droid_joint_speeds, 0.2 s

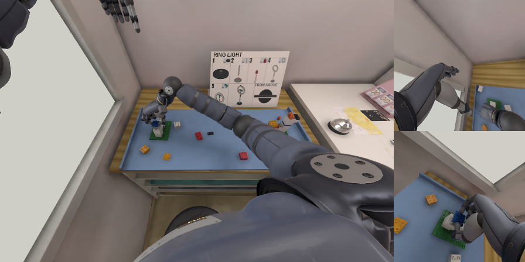R joints 52 20 -48 88 63 -75 -14, 562 -8 948, -5 4 -100, 46 89 1, 16, tips 18 24 108, 17 66 108, 6 45 63, -10 42 56, -22 42 51. L joints 115 -7 -76 41 67 -96 55, 649 -45 1311, 0 0 -100, -98 -18 0, 96, tips 15 12 123, 21 -106 124, 4 -106 125, -13 -107 122, -28 -104 102. Torso joints 726. Head -24 53. Camera 118 -29 1429, 55 -24 -80, -40 -92 0

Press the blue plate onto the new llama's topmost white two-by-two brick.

[-0.04, -0.03, -0.03, -0.02, -0.04, 0.05, 0.00, 0.99, 0.000, 0.000, 0.000, 0.000, 0.000, 0.000, 0.000, 0.000, 0.000, 0.000, 0.000, 0.000, 0.000, 0.000, 0.000, 0.00, 0.01, 0.00, 0.02, 0.00, 0.00, 0.01, 0.00, 0.000, 0.000, 0.000, 0.000, 0.000, 0.000, 0.000, 0.000, 0.000, 0.000, 0.000, 0.000, 0.000, 0.000, 0.000, 0.000, 0.00, 0.00]
